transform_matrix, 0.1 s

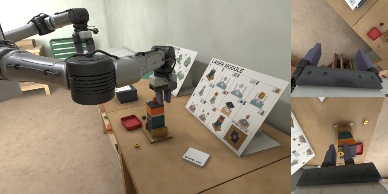R 434 -573 179, 0 0 -100, -89 45 0, 22. L 441 -81 331, 0 0 -100, 0 -100 0, 94. Base. Camera -128 -963 495, 69 60 -40, 63 -77 -6
right matrix: -0.447 -0.895 0.000 0.434 -0.895 0.447 0.000 -0.573 0.000 0.000 -1.000 0.179; gripper: 0.022
left matrix: 1.000 0.000 0.001 0.441 0.000 -1.000 0.000 -0.081 0.001 0.000 -1.000 0.331; gripper: 0.094
base: 0.000 0.000 0.000

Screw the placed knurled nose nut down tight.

right matrix: 0.060 -0.998 0.000 0.441 -0.998 -0.060 0.000 -0.575 0.000 0.000 -1.000 0.178
left matrix: 1.000 0.000 0.000 0.441 0.000 -1.000 0.000 -0.080 0.000 0.000 -1.000 0.330
